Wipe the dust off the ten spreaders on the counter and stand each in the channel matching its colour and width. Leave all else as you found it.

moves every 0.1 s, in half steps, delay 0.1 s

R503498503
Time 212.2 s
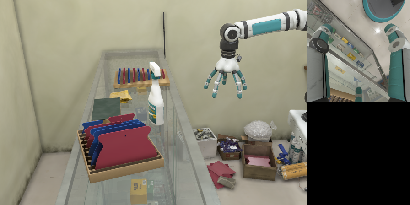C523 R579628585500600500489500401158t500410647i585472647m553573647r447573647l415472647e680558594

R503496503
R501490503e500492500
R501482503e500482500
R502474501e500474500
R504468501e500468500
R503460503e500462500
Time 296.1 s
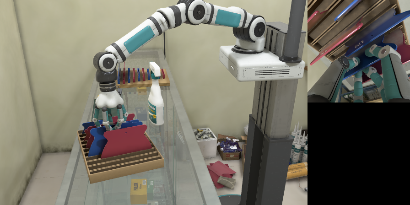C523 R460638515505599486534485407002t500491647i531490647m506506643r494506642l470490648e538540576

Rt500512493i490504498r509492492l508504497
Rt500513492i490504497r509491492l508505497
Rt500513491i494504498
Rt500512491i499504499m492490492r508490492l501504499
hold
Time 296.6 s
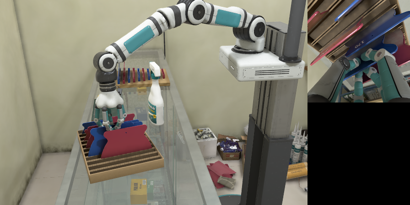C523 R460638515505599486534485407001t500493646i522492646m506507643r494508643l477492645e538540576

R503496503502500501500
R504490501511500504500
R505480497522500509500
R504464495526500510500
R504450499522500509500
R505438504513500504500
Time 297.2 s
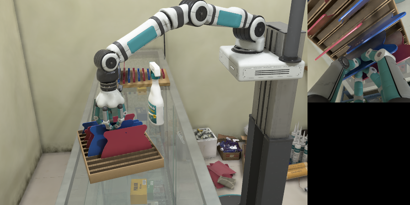C523 R460633515499600501535501406001t500493645i522492645m506507643r494507643l477492645e540541572

R507424511503500499500
R516406522494498494500
R526394538490498493500
R529392553489502496500
R526404569489506501500
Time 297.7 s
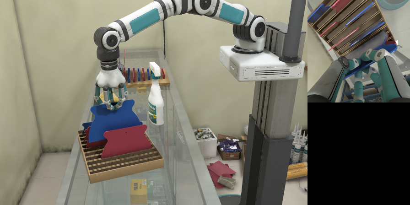C523 R463610520502600500535499406001t500493645i522492645m506507643r494507643l477492645e546522579

R513428586493514515500
R496452599500522527500
R482476610502530540500
R471492617500532548500
R463504623493532550500
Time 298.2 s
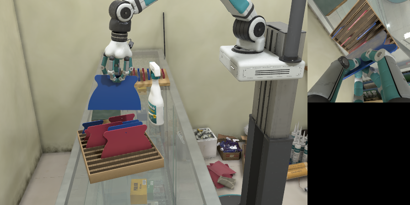C523 R462597544478598498517502402001t500493645i522492645m506507643r494507643l477492645e560498595

R461512624485532548500
R465522625479532541500
R467530624470532535500
R472538623466532527500
R475542624462532521500
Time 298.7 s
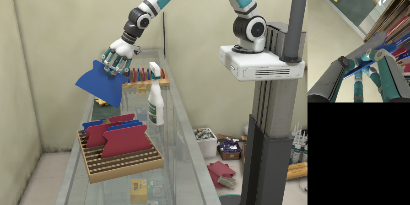C523 R451602576443582493490484402001t500493645i522492645m506507643r494507643l477492645e565491609

R484550625456534520500
R491558627452536518500
R500560632446534517500
R507560632444532518500
R513560630441526515500
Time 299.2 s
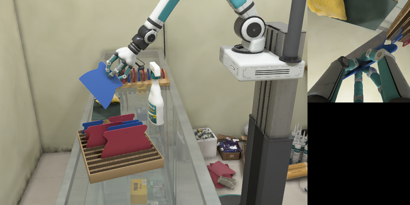C523 R448617609427565481468442425001t500493645i522492645m506507643r494507643l477492645e555496624

R520560628440520510500
R527558622439512506500
R532554611442506503500
R527540586451502501500
R519526559466500500500
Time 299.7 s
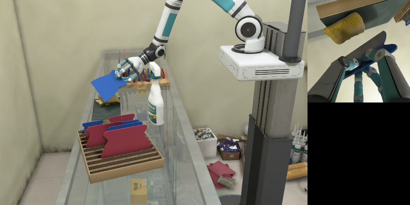C523 R454632640420546461464412470001t500493645i522492645m506507643r494507643l477492645e544513650

R510512528483500501500
R506504508
hold
hold
hold
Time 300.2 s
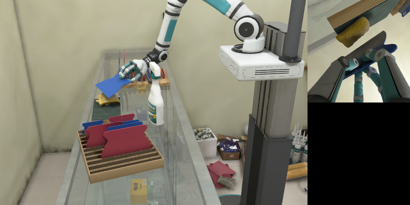C523 R456634645420540456465409480001t500493645i522492645m506507643r494507643l477492645e544516654

hold
hold
R501498496
hold
hold
hold
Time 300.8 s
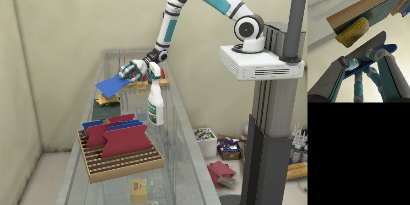C523 R455634645420541456465409480001t500493645i522492645m506507643r494507643l477492645e543516654

R502522501498500499500
R502550501
R502572501
R502574501
R506566495500498500500
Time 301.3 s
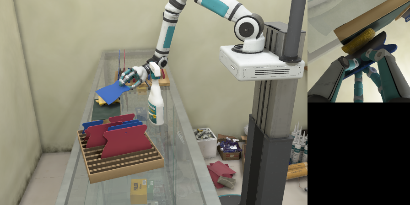C523 R455648645420540456464409481001t500493646i522492646m506507643r494507643l477492645e538527657

R512548487500494500500t500501500i507499501l494499502
R529528469497480497500t500502500i510499502l490499503
R546514454495466494500t500503500i511501502l487501503
R556502455495462494500t500506498i511505501l487506502
R560500464497464495500t500508496i506508500l492508500
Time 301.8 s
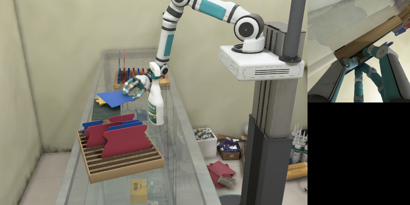C523 R463655637431540440467408477003t500491648i532486648m506507643r494508643l467488648e536534660

R551500476497472495500t500509494i500510499l500510498
R534500486499482496500
R510500495499494496500
R486498504501506498500
R464498516503520499500
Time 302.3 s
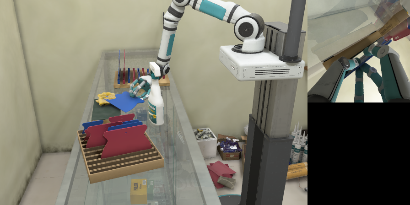C523 R469655634438539432469408475003t500493646i532487648m506508643r495509643l466495647e536534661

R449500528504532499500
R444500545506542502500
R445500562508548502500t500502498i492508497
R457500577508550501500t500503497i492511497
R472500583508550501500t500505496i492513497l501505499
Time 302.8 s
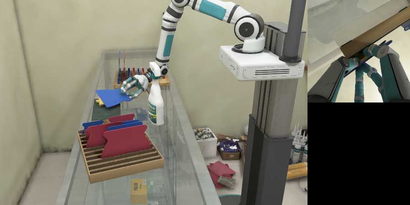C523 R455655647418539459465408483004t500492646i529488647m506509644r495510644l466493647e535534659

R489500581509546499500t500507496i493512497m492488491
R502498572509540499500t500508497i493512497
R508498555507530498500l501509499
R508500534507520498500
R504500508505506497500
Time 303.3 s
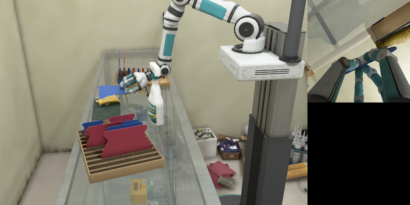C523 R453655664409540487461408490004t500494646i525496646m505511644r494510644l465491648e536532659

R499498483501494498500
R495498456499480497500
R493500435497468497500
R504500420497458497500
R520498416495454496500t500500499i503491500
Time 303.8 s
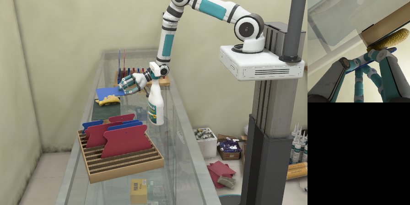C523 R452655652414540468463408485004t500494646i525496646m505511644r493510644l465491648e535533658

R534498418495452494500t500499499i504488500
R541500425495454494500t500500498i503489499
R539500435495458494500t500504497i504497500l501506499
R536498444495466494500t500507496i504508500r506490493
R527498460497476495500t500511495i499511500
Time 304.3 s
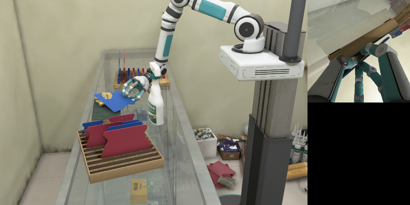C523 R462655633433540438467408477002t500490647i529481646m507505642r495507642l465495648e535534657

R518498476499484497500
R506500495499496497500t500505499i497511500l502504499
R494500513501506498500t500507497i496512500l503505498
R480498529504518501500t500509496i495512500l504506498
R469498545505528504500t500511494i494512498r506489492
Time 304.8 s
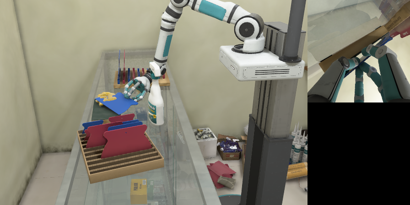C523 R461655633433540437467409476003t500492647i528485648m506507643r495509643l465497647e535534657

R463500558506536502500t500511493i491513496
R462500568506542502500t500511492r506487491l504504498
R463500572508544502500
R466502573510544501500
R472500569508540501500
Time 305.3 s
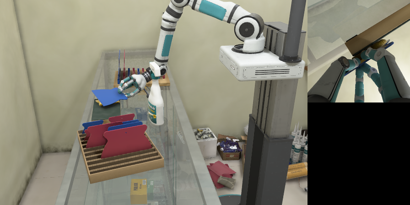C523 R451655650415540466464408484004t500493645i521491646m506510644r495510644l466494648e535534657

R479500560508536501500t500501500i509501501
R486502546506526500500i508500501
R493502529505518497500i508500501m493486491l502509498
R497500516505510497500t500503499i508500500l502511498
Rt500504499l501511498
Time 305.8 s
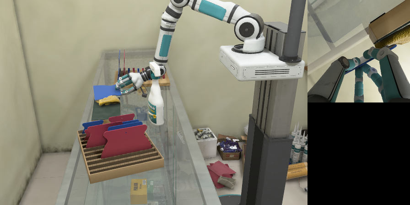C523 R447655661410540484461408489004t500492647i529491647m506509644r494509643l467491648e534534657

Rt500505498i504500500
hold
R503496499
R503472497
R503444499
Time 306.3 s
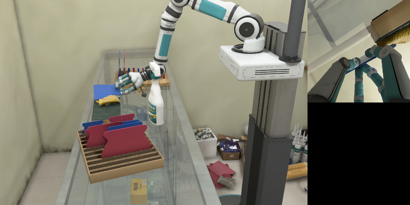C523 R447653661410540485461409489003t500492647i533490646m506508644r494508643l466493648e535532656

R503414503505504497500t500502498i493501500
R507396511510510495500t500503496i494501501
R515388526519520485500t500505494
R526392544528530477500t500506494i495506500
R537390556529530469500t500508495i493510498
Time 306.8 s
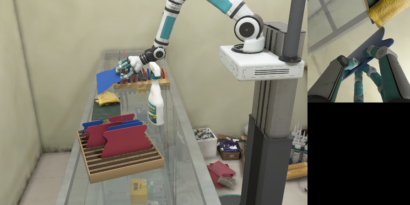C523 R450628668413550503451415483001t500491645i528487648m506505643r495507642l467496647e549507647

R544388560525526466500t500510496i493513496
R548386568522520463500
R550392574519514460500
R552400581514510454500
R555414586509510451500
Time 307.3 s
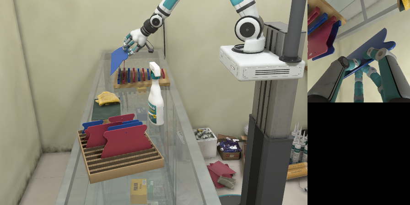C523 R463601686437573527422441479001t500493645i526491647m506507643r494508643l466496647e572488638

R550436602499510449500
R540462613490510451500
R514498614482506459500
R492528613476504469500
R479552607476502478500
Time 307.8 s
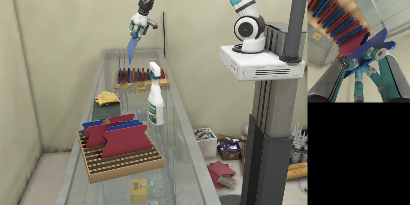C523 R470595713472594521404474488001t500493645i526491647m506507643r494508643l466496647e566494650

R477562600480500483500
R480564590483500486500
R484562583487502489500
R485558575490502493500
R486552565492500498500
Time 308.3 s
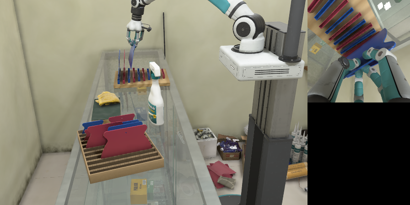C523 R465612736484599505401485492001t500493645i526491647m506507643r494508643l466496647e550521671

R489538547496500501500
R495522530497500501500
R498508512
hold
hold
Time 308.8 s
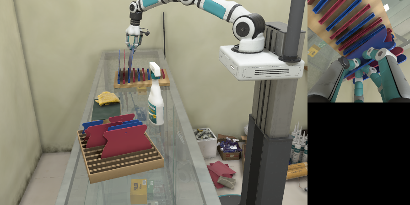C523 R463619744485599502401485492001t500493645i526491647m506507643r494508643l466496647e547534676

hold
R503498499
R504506495499504502500
R504522487499512502500
R503530484502516501500
R499528489
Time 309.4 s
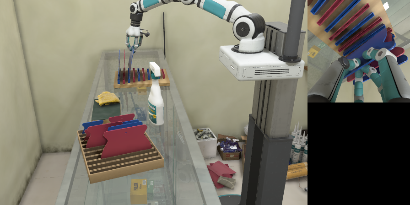C523 R463622743484599503401484498001t500493645i526491647m506507643r494508643l466496647e547533676

R497524495
R497524497
R492522498
R482518496
R478518495502498501500
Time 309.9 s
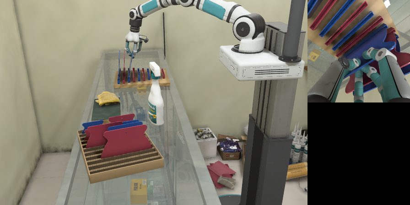C523 R461629742484599504401484500001t500493645i526491647m506507643r494508643l466496647e545538676

R481518494
R491514495t500501501i502500499
Ri504500499
R503504499t500501500i505500499
Rt500503498i505503499l501508498
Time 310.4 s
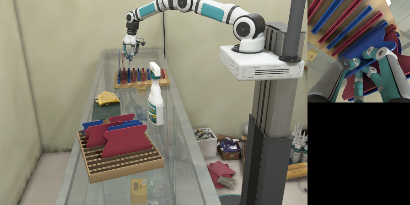C523 R457632742484599505401484499002t500492648i527489646m506506643r494507643l467494647e543543676

Rt500505496i504505499l501509498
Rt500494498i507500499m503505500r496505500l492498500
hold
Rt500493498i507499499m503505500l492498500
Rt500496502i508497500m504505500r496505500l492497500
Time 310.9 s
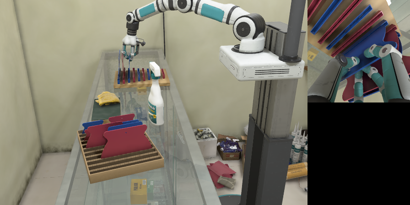C523 R457633742484599505401484499011t500486645i534488645m508510642r492511642l461493647e543543676

Rt500499502i510496501m504505501r496505501l496497500
Rt500501502i506498502m501503503r499502503l498496500
Rt500502500m498499501r502498501l501497500
Rm497497501r503496501l501497500
Rm498498501r502498501
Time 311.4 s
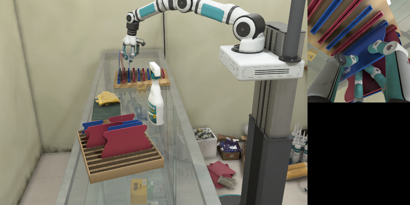C523 R457633742484599505401484499017t500485647i543485646m510513644r490514644l457488647e543543676

Rm499500502
Rm500501502r500501502
hold
hold
Ri500501500
hold
R503496497
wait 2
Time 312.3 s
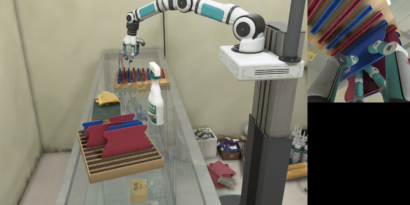C523 R457633742484599505401484499016t500485647i543486646m510513647r491513647l457487647e543543676

hold
R505484497502490501500
R508466494503482499500
R514444477502482494500
R519434452499482489500
R524444411495474484500
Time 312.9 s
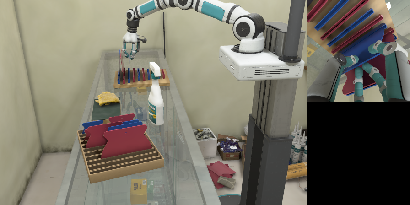C523 R459625739486599504402487488016t500485647i543486646m510513647r491513647l457487647e545534673

R528462379492468479500
R524474363491464476500
R519480359493464477500
R514490357493466481500
R508494356494468486500
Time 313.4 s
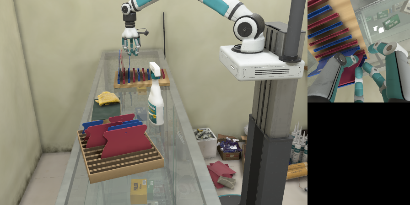C523 R465617706505600497409503460016t500485647i543486646m510513647r491513647l457487647e544518658

R501496356495470488500
R497500356497470491500
R497502356496472492500
R495502358495472494500
R496502358497472495500
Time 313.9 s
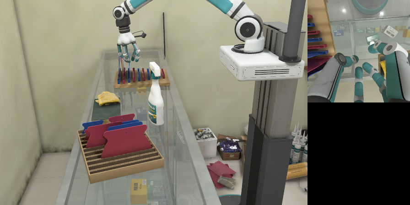C523 R464617668514599497424509436016t500485647i543486646m510513647r491513647l457487647e543511641

R496504358499470496500
R498504359499470497500
R500502360497470497500
R504500361497470497500
R504500361499470497500
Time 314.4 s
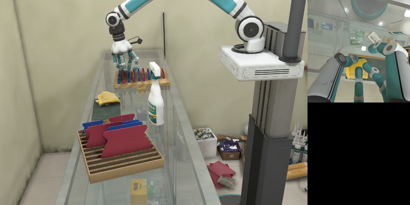C523 R463618630519598500444511418016t500485647i543486646m510513647r491513647l457487647e542509624

R506500361498470499500
R509502360496470499500
R510502361496472499500
R510502361497472501500
R512502363497472501500
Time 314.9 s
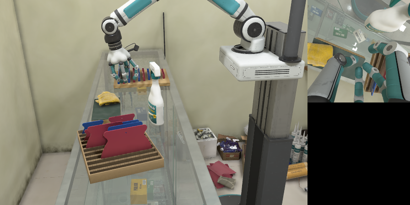C523 R465619593519598504469510406016t500485647i543486646m510513647r491513647l457487647e542511606

R514502364497472503500
R514502364495470503500
R516504362494470505500
R516504362496470507500
R516504362495468509500
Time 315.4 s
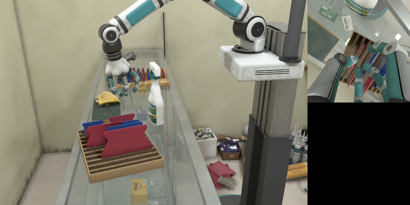C523 R468620555515599507495508400016t500485647i543486646m510513647r491513647l457487647e543517589

R516502362494466511500
R517504365496464513500
R519506372496464513500
R519512386496468513500
R516522423495478509500
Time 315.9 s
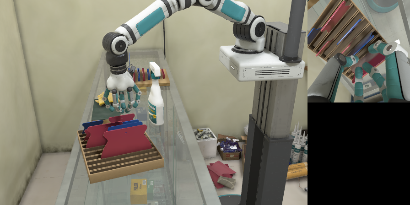C523 R471622519502600507526506404016t500485647i543486646m510513647r491513647l457487647e547527573

R511528459496488505500
R504518487497494503500
hold
hold
hold
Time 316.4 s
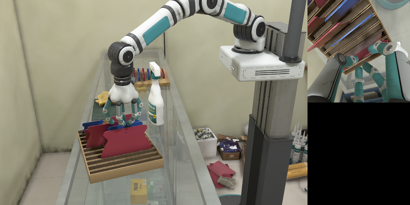C523 R473627510498600505535505406016t500486647i543486646m510513647r491513647l457487647e548529570

hold
R503498505
R502498507
R502498507
hold
hold
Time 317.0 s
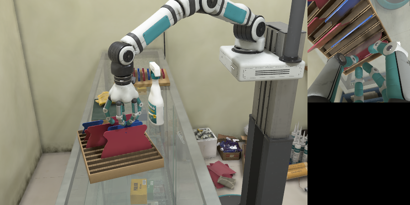C523 R473627511498600505535505406016t500486647i543486646m510513647r491513647l457487647e548529570

R506510495506500502500
R508522488511500504500
R507534490511500504500
R504536499
R503534505
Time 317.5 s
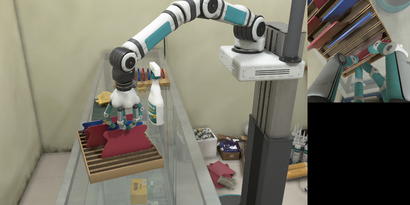C523 R473633509496599512534512407016t500486647i543486646m510513647r491513647l457487647e547536566

R502528507
R503516505
hold
hold
hold
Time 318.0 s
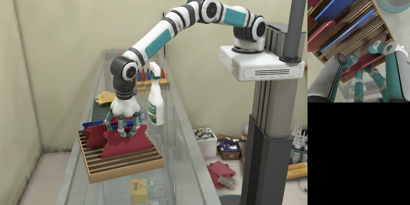C523 R473638509496599511534512407016t500486647i543486646m510513647r491513647l457487647e547537566

Rt500508499i493502501m496495500r503495500l509502500
Ri494502502m492490493r507489493l508502501
Ri494502501m492489493r507489493l508502500
Rt500504499i492502500m493490493r508490493l509503500
Rt500507497i491503499m492491492r508491492l508503499
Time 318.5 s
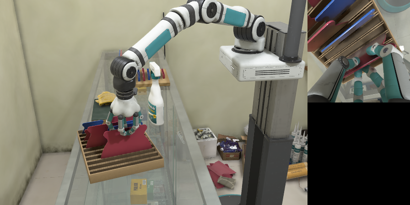C523 R473638509496599511534512407002t500490647i536489648m506506644r494506644l467489648e547537566

Rt500510495i492503499m492491492r509491492l507502499
Rt500512493i491503499l509504498
Rt500513491i491504498m491491492r510492492l510505497
Rt500514490i491505497m491492492l509506496
Rt500515490i493505497r509491492l506506497
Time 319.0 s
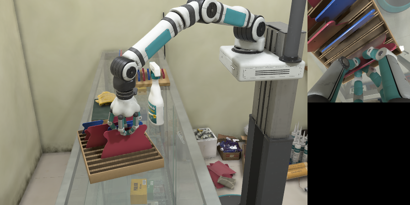C523 R473638509496599511534512407000t500492646i524491646m506506644r494506644l477491646e547537566

Rt500515490i496505497l501505497
Rt500515491i500505499l497505499
R503492503
R504470501
R504442501
R503422503
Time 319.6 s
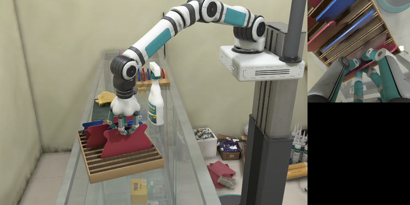C523 R473634509496599511534512407000t500493646i523492646m506507644r494507644l476492645e548534567

R501412511497502501500
R495398530495506503500
R489384553494508505500
R484384579495512509500
R480396596497516516500
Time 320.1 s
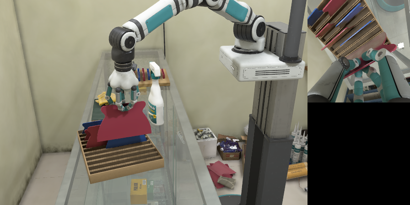C523 R471608516493599508530510405000t500493646i523492646m506507644r494507644l476492645e553516576

R472424615501522523500
R465452625503524530500
R459484630503526537500
R457508631500526540500
R455530630491526541500
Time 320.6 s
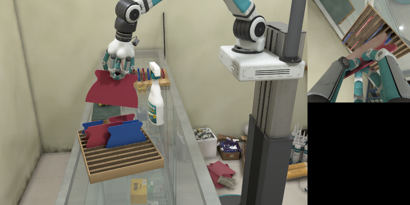C523 R461595548470595512506514401000t500493646i523492646m506507644r494507644l476492645e561498593

R457546629484526539500
R464558627473526533500
R468564626462528528500
R474566628453530523500
R482564629448532519500
